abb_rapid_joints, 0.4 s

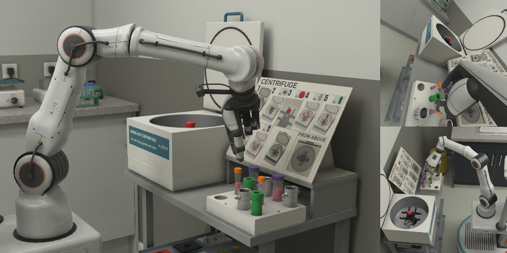R joints 43 15 86 8 100 -143, 536 -257 196, 13 -6 -99, 49 87 1, 25, tips 21 35 176, 22 99 178, 9 62 105, -14 57 94, -30 55 84. Torso joints 345. Base. Camera -341 -1316 531, 55 81 -19, 83 -56 0
MoveAbsJ [43.1,14.8,86.3,8.2,99.8,-143.3], vmax, fine, tool0;
g_MoveTo 24.7;
Set_thumb [21.3,34.5,176.4];
Set_index [21.8,99.2,177.8];
Set_middle [8.9,61.8,105.1];
Set_ring [-13.8,57.1,93.9];
Set_little [-30.3,55.3,84.3];
Set_torso [344.5];
Set_base [0.0,0.0,0.0];

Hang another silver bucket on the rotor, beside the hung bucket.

MoveAbsJ [47.2,19.2,86.5,8.8,97.2,-148.1], vmax, fine, tool0;
g_MoveTo 24.8;
Set_thumb [21.5,34.7,176.4];
Set_index [21.6,98.8,177.7];
Set_middle [8.6,61.4,104.6];
Set_ring [-13.8,56.9,93.6];
Set_little [-30.0,55.0,83.8];
Set_base [-0.1,0.0,0.0];
